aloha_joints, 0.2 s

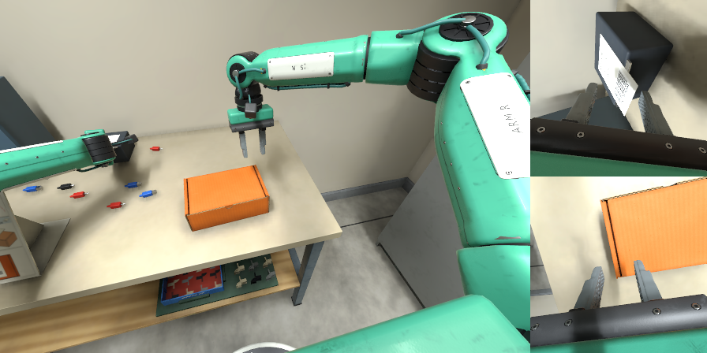R joints 114 22 -114 84 -59 85 -130, 617 -102 165, -16 -2 -99, -5 100 -1, 40. L joints 96 40 -116 77 -150 55 -7, 855 391 93, 80 39 -47, -51 0 -86, 56. Torso joints 481. Base. Camera 136 -18 527, 71 -17 -69, -23 -97 0
[1.678, 0.697, -2.017, 1.352, -2.614, 0.968, -0.120, 0.51, 1.982, 0.390, -1.983, 1.458, -1.038, 1.491, -2.262, 0.37, 0.481, 0.000, 0.000, 0.000]

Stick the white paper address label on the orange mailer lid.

[1.676, 0.700, -2.015, 1.355, -2.624, 0.968, -0.111, 0.36, 1.982, 0.390, -1.983, 1.458, -1.038, 1.491, -2.261, 0.37, 0.481, 0.000, 0.000, 0.000]
